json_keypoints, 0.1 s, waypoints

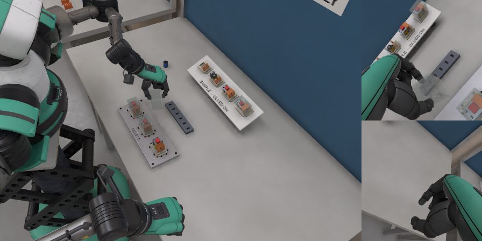R 378 -410 182, 0 0 -100, 96 26 0, 14, tips 15 26 124, 15 67 126, 7 44 74, -10 40 66, -21 39 59. L 418 64 127, 0 0 -100, -100 -1 0, 21, tips 15 -21 124, 15 -70 125, 6 -45 63, -10 -42 56, -22 -41 51. Base. Camera 361 -641 846, 13 62 -77, 98 -18 2
{"right": {"points": [378.1, -409.8, 302.2, 361.7, -414.2, 182.2, 394.6, -405.2, 182.2], "thumb": [15.3, 26.4, 124.1], "index": [14.9, 67.3, 125.6], "middle": [6.6, 43.6, 74.4], "ring": [-9.9, 39.9, 66.0], "little": [-21.0, 39.0, 59.4]}, "left": {"points": [417.8, 63.2, 247.2, 397.5, 63.4, 127.1, 438.7, 64.0, 127.2], "thumb": [15.3, -21.2, 124.2], "index": [15.5, -69.7, 125.3], "middle": [6.3, -45.0, 62.6], "ring": [-10.1, -42.0, 56.3], "little": [-21.8, -41.4, 51.4]}, "base": [0.0, 0.0, 0.000]}

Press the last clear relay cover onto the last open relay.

{"right": {"points": [378.3, -409.3, 301.8, 361.5, -413.8, 181.8, 394.6, -404.7, 181.8], "thumb": [15.5, 26.2, 124.1], "index": [14.8, 67.0, 125.5], "middle": [6.7, 42.7, 73.8], "ring": [-10.0, 40.4, 65.4], "little": [-20.6, 39.0, 59.5]}, "left": {"points": [406.0, -49.4, 255.9, 394.3, -52.0, 135.8, 418.9, -45.7, 136.0], "thumb": [17.9, -50.4, 115.2], "index": [19.4, -40.8, 115.2], "middle": [6.3, -44.2, 63.1], "ring": [-9.6, -40.8, 57.2], "little": [-21.2, -40.6, 52.1]}}
